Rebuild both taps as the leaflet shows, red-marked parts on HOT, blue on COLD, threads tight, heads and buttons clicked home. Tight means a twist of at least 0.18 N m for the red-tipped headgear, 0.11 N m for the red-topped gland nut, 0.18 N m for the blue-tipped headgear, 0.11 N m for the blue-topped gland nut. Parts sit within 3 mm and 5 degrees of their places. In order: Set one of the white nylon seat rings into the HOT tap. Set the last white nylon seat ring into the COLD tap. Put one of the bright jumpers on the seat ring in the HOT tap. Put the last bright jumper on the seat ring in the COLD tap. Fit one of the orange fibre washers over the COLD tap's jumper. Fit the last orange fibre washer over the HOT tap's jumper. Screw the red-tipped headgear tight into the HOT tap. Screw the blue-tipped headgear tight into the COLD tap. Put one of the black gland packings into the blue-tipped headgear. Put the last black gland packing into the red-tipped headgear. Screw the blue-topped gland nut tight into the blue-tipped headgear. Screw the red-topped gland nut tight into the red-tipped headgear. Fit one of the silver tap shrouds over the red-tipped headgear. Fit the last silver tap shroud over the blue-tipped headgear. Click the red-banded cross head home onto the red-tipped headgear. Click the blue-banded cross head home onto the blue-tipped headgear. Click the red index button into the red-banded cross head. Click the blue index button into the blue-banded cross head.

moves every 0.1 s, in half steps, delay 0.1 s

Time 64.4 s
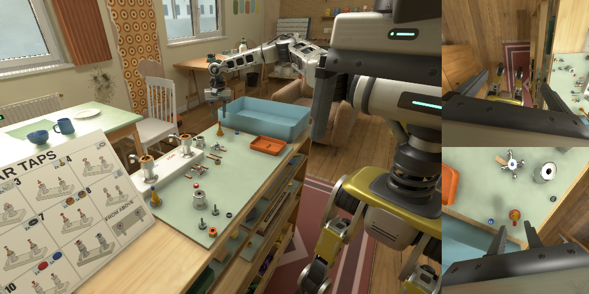C530 R497605496500600500400500490037e563530474 L539536303500600500438500578110e604492273

R501508502
hold
hold
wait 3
R499500498
hold
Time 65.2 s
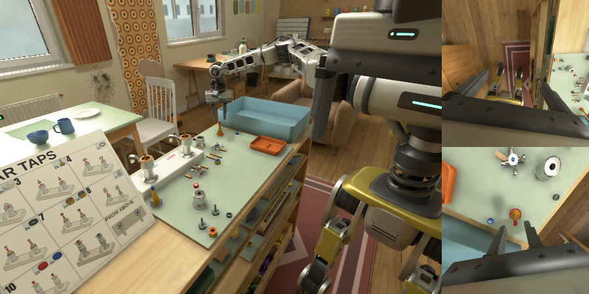C530 R497607497500600500400500490037e562531474 L539536303500600500438500578110e604492273

hold
hold
R500522500
R499546498
R499562498
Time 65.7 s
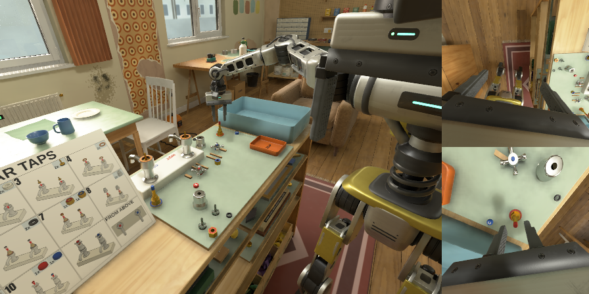C530 R497611497500600500400500490037e561532474 L539536303500600500438500578110e604492273

R500564500e483526500
R500554500e487528501
R500542500
R500526500
R500514500
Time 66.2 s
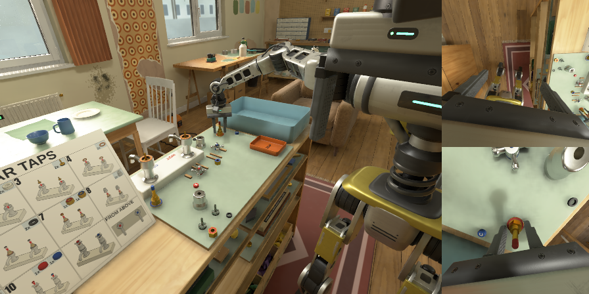C530 R497624497500600500400500490037e558538474 L539536303500600500438500578110e604492273

hold
hold
R500500500500502500463
hold
hold
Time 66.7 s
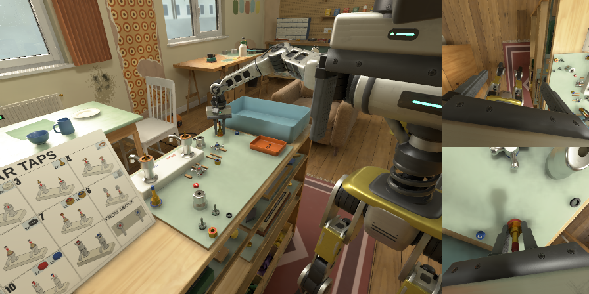C530 R497625497500600500400500491023e557538474 L539536303500600500438500578110e604492273

hold
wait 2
R495482493500496500500
R488464481500494500500
R479452461500490500500
R466446440500484500500
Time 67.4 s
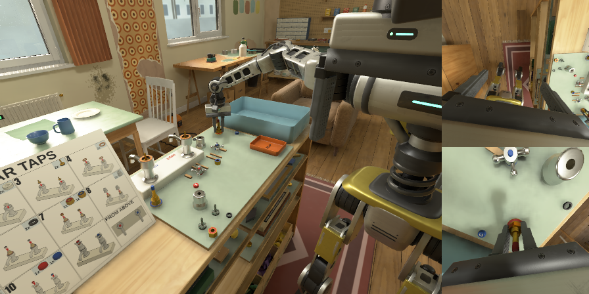C530 R495619493500600500401500487023e558535474 L539536303500600500438500578110e604492273

R458444428500480500500
R456446425500480500500e483492496
R456448425500480500500e481496495
R456446425500480500500e474498493
R455446423500480500500e467502491
